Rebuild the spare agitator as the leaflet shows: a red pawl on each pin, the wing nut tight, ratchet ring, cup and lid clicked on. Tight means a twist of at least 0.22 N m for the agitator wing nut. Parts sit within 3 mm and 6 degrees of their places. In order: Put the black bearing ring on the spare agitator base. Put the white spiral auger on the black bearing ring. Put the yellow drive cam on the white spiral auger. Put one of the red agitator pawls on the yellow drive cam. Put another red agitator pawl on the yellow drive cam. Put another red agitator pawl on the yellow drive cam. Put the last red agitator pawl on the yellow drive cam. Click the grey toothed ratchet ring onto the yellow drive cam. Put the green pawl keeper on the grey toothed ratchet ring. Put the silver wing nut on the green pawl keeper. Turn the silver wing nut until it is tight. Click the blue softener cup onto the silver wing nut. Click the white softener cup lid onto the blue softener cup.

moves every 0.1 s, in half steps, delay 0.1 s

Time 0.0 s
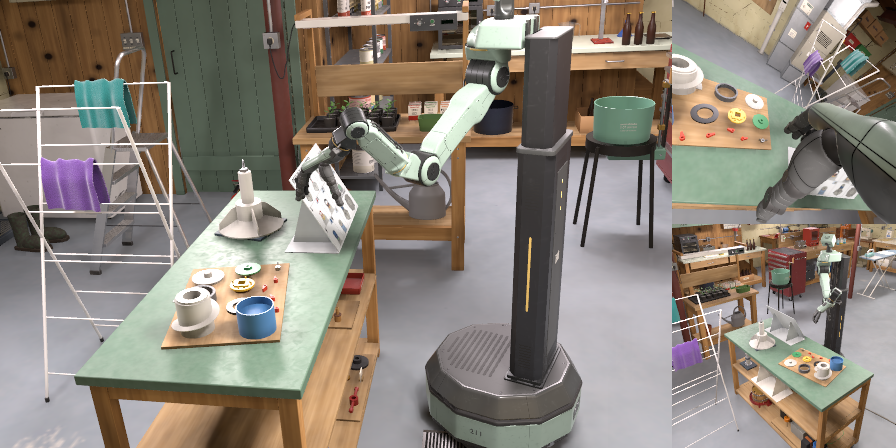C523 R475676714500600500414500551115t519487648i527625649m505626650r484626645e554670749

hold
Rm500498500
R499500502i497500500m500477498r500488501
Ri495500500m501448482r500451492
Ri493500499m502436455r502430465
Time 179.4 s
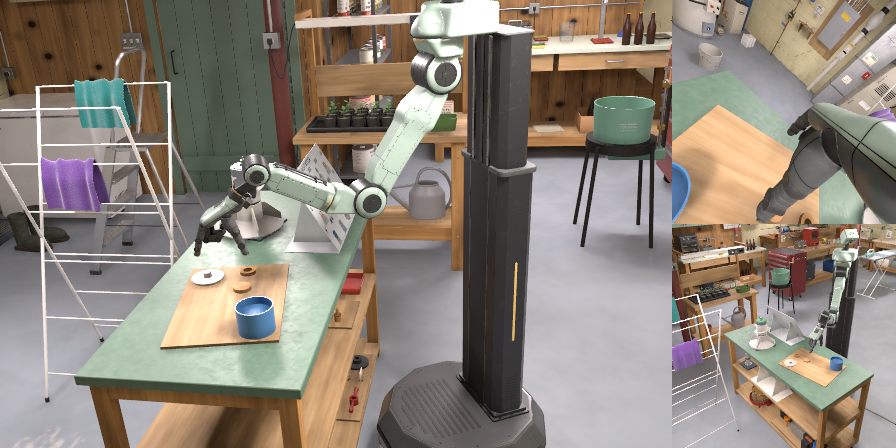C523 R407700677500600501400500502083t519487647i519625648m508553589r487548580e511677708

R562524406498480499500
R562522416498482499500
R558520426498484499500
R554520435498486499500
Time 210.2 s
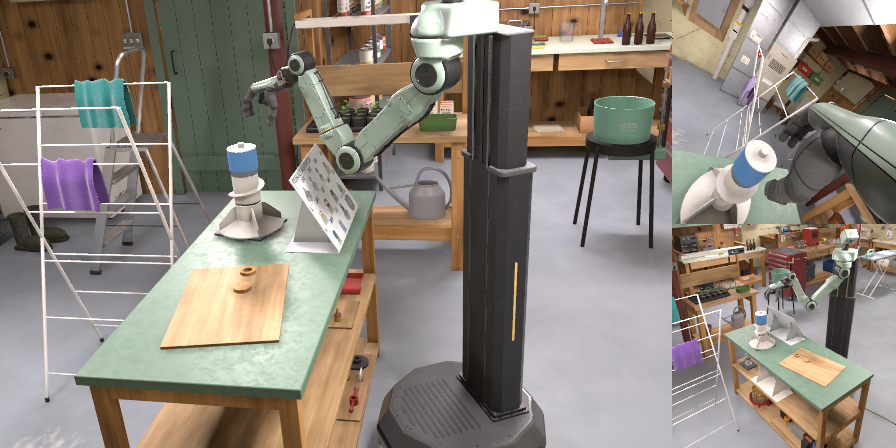C523 R425636817476596516421471554070t519512648i531601650m509601650r487548580e503662768

done
